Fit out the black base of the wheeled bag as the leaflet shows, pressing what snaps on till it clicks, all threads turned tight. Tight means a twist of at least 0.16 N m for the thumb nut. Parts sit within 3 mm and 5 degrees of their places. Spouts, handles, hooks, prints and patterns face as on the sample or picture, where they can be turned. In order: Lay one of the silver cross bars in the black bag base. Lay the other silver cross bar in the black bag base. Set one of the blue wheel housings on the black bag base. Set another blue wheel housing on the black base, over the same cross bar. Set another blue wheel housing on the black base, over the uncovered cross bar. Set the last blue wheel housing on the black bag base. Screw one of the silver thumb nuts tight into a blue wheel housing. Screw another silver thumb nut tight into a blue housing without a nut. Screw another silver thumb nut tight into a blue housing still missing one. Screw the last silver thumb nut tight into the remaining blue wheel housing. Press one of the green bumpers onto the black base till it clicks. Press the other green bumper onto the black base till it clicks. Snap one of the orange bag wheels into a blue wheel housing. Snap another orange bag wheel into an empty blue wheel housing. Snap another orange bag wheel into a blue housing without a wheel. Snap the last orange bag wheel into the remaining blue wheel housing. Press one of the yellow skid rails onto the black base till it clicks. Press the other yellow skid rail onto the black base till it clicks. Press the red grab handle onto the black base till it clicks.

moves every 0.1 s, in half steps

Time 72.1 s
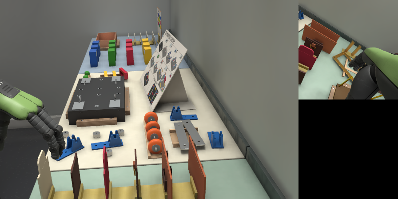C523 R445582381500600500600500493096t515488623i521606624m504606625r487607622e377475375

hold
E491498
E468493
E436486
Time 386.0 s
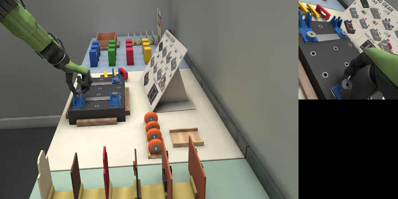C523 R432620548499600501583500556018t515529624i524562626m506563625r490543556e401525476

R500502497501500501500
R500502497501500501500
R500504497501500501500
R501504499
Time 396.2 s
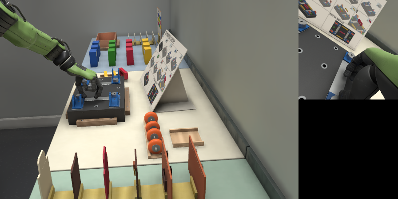C523 R442624544503600500600497504030t515528623i524572625m506572625r490540566e396537483

R472500498500494503500t497493501
R471500510500494503500t499492501
R475500520500496503500t501492501
R483500529500496503500t503494501
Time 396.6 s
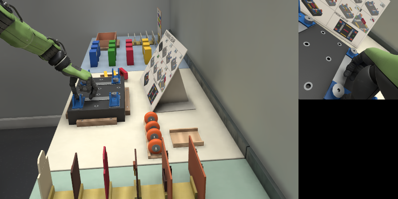C523 R437624544501600500600499507035t510522624i524572625m506572625r490540566e394537481

R494498532501496501500t505497500
R504498534501496499500t506501500
R515500529501496499500t506504500
R523500520500496497500t505507500
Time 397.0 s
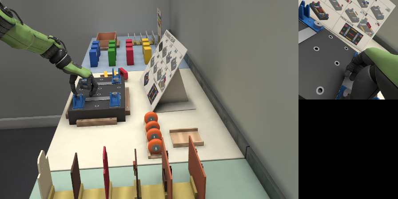C523 R437624551500600500599499511043t515514625i524572625m506572625r490540566e393540485

R527500506500496497500t503508500
R529498496502496496500t501508499
R524498484500496497500t499506499
R517498477500496497500t497504499
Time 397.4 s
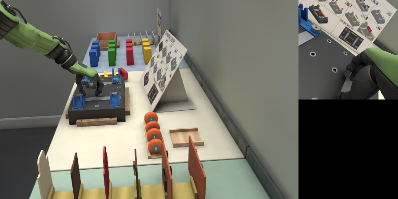C523 R442624551503600501599497513035t519522624i524572625m506572625r490540566e395539486

R506500473500496500500t496501500
R497500473500496500500t496499500
R495500483t496497501
R498500494500498500500t497496501
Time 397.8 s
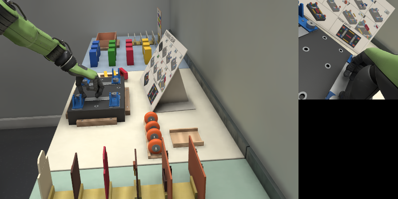C523 R443624546503600500599497516032t516525624i524572625m506572625r490540566e397535482

Rt499497500
Rt500497500
Rt500496500
hold
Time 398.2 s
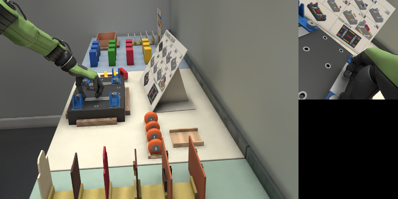C523 R443624546503600501599497517033t514524624i524572625m506572625r490540566e397535482

R493498498t501495501
R484500490500498503500
R475500493500496503500
R470500500500494503500t502493501
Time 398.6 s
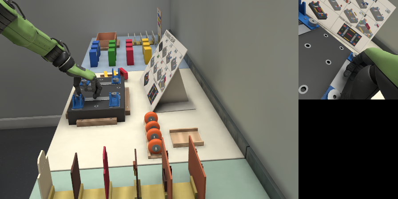C523 R441624544502600500598498517034t514524624i524572625m506572625r490540566e397534481

R472498511500496503500
R476500521500496503500t504496500
R484500530501496501500
R495500534500496500500t505501500
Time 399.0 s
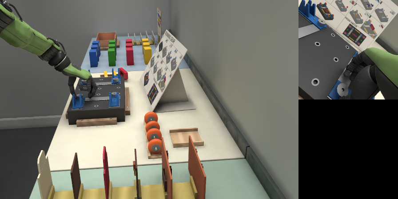C523 R436624547500600500598500521042t513515625i524572625m506572625r490540566e395536481

R507498532500496497500t505504500
R517498525500496497500t503506500
R523500514502496496500t501506499
R528500505502496496500t499506499
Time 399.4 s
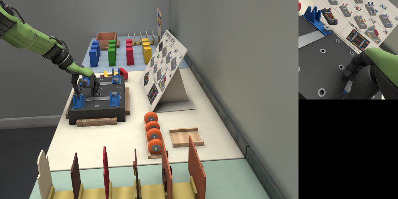C523 R438624553502600501597498524038t518519625i524572625m506572625r490540566e394539484

R526498493502496496500
R521498484500496497500t497503500
R514500477499496499500t496502500
R506500473500496500500t496500500
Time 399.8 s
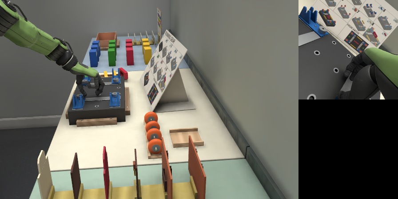C523 R443624550504600501596496527032t518525624i524572625m506572625r490540566e397536484

R495500473501496501500t496498500
R484500476500494503500t496496501
R477500486498494504500t498495501
R470500497t499494501
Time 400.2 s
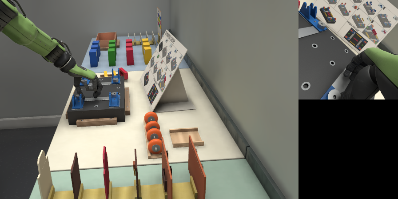C523 R441624545502600501595498531032t513525624i524572625m506572625r490540566e398532480

R471500510500496503500t501494501
R475500517500496503500
R481500527500496500500t504496500
R491498532501496499500t506499500
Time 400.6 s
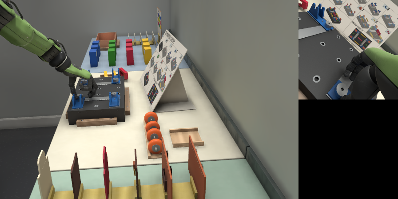C523 R436624547500600500594500533040t510517625i524572625m506572625r490540566e396534480

R502498533501496499500t507502500
R512498529500496497500t506506500
R521500521502496496500t503507500
R526500509502496496500t501507499
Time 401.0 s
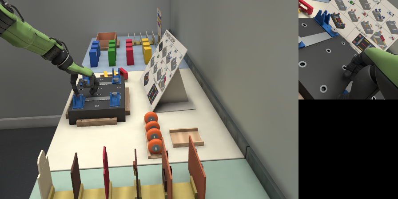C523 R438624553502600501593498536039t518518625i524572625m506572625r490540566e395537483

R529498496502496496500t499505499
R525498486500496497500t498504499
R518500478501496499500t497502500
R509500474500496500500t496500500
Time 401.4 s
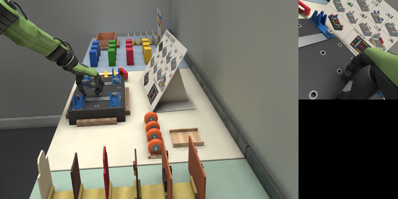C523 R443624551504600502592496539032t518525624i524572625m506572625r490540566e397535483

R497500473499494501500t496498500
R487500477500494503500t496496501
R478500484498496504500t497494501
R473500494498496504500t499494501
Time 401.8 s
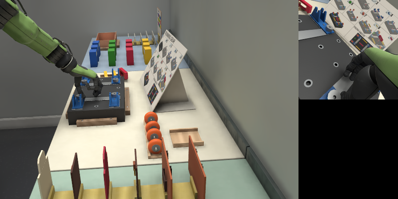C523 R441624546502600501591498542032t513525624i524572625m506572625r490540566e399531479

R471502504t501494501
R471500515500496503500t502493501
R477498526500494500500t504496501
R488498532t505499500
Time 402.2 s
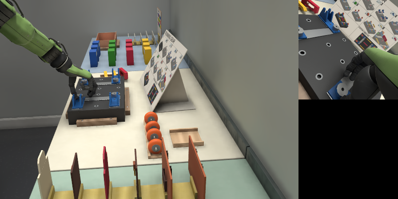C523 R436624547500600500589499545039t511518625i524572625m506572625r490540566e397532479

R499498533501496499500t506502500
R511498530502496496500t505505500
R520500522502496496500t503507499
R525500513502496496500t500508499
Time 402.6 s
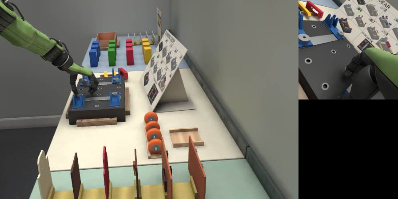C523 R437624554503600501588497548040t518517625i524572625m506572625r490540566e396536482

R527500500502496496500t499507499
R526498490500496497500t497505499
R520500480501496499500
R512500474501494501500t496500500
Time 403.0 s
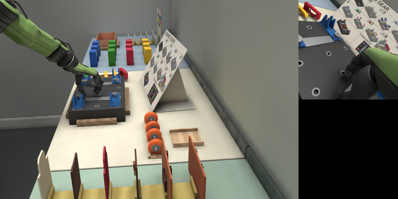C523 R442624553505600503586495550032t518525623i524572625m506572625r490540566e398534482

R502500472t496498501
R492500475497496503500t496495501
R481502482497496503500t498494501
R474502488498496504500
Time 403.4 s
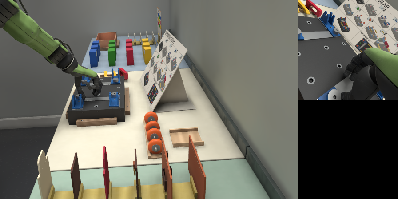C523 R441624547503600501585497553033t513525624i524572625m506572625r490540566e399530479

R472500501500496503500t501495501
R471498512499496501500t503496501
R474500513499496501500
R477500504t506499500
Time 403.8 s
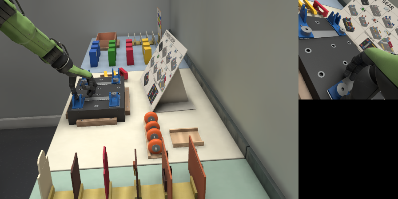C523 R435624548501600500583499556039t512518625i524572625m506572625r490540566e398530478

R485500498500500503500
Rt503502499
Rt500502500
Rt499502500
hold
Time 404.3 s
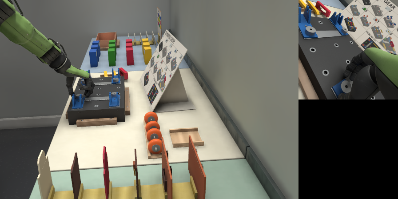C523 R433624548500600501583500556037t516521624i524572625m506572625r490540566e398530477

R499498499499494499500t499502499i499500500
R495498497499482499500t500506499i499498500m500497500r500500498
R493498498500474497500t500501500i500501500m500500501r500499500
R496500498501472499500t500504500i500499500m500498500r500500499
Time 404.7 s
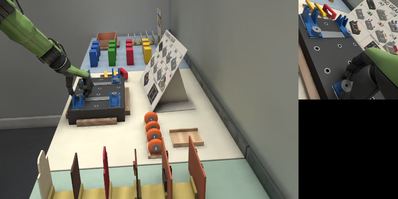C523 R433624547501600500576499564032t515524624i523571625m506571625r490540565e399528476

R497500500501478499500t500499500i500501500m500499500r500500501
Rt500504499i500498500m500497499r500500499
R500498500500496500500t500498500m500500501r500500501
Rm500501501
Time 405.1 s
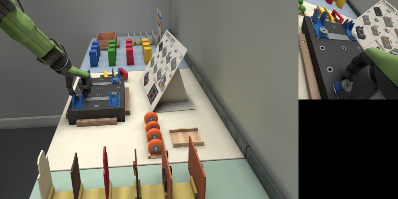C523 R432624547502600501569498572029t515526624i524571625m506569625r490540565e399527476

Rm500501500
R499502499t500503501i500497501m500494500
hold
Rt500504500i500496500m500494500
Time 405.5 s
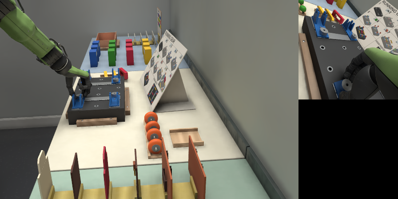C523 R432624547502600501569498572026t515526625i524568626m506566626r490540566e399527476

Rt500505500i500494500m500494500
Rt500505500i500494500m500494500
Rt499500500i500494500m500499499
Rt500508498i499496499m500495498
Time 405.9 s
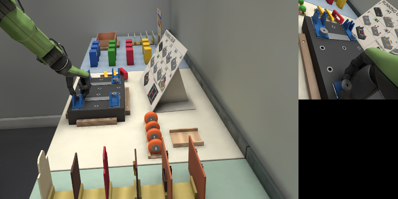C523 R432624547502600501569498572021t515527625i524563626m506563626r490540566e399527476

Rt502522493i498491497m499488495r500500497
Rt504533486i498485494m499483492
Rt502527490i498488495m499487494r500500497
R500500503500508500500m500487494r500500497
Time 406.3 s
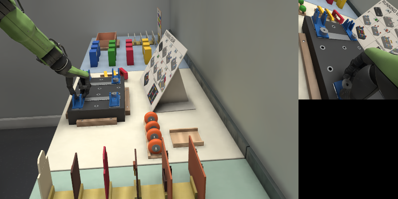C523 R432624547501600501570498572017t516530624i524562625m505561626r490540563e399527476

R501500501499522501500t501525491r500500497
R501500501498540504500r500500497
R501500501498556504500r500501497
R500500500498566504500t504526490
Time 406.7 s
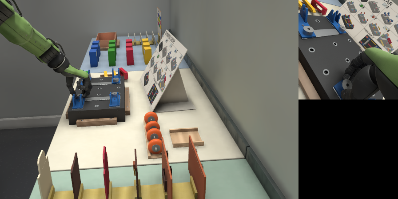C523 R432624547499600500589501545017t513530624i523561625m506562626r490541559e397531477

R500500500499570501500r500501498
R500498500499570501500r500501498
R500498500500570500500t507527490m499485493
R499500499499568499500t508530488i498487496m499483492r500501499
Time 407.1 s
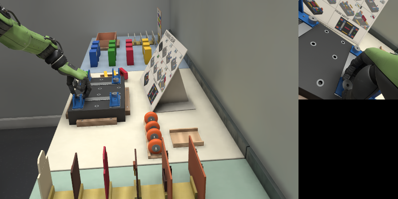C523 R433624547498600500600502495017t511530624i523561625m506562626r490542556e392540483

R499500499499570499500t510534485i498486495m499481491
R497498500499562499500t510535484i498485494m499481490
R497498500497548497500t512535484m498480490
R499500499499530499500
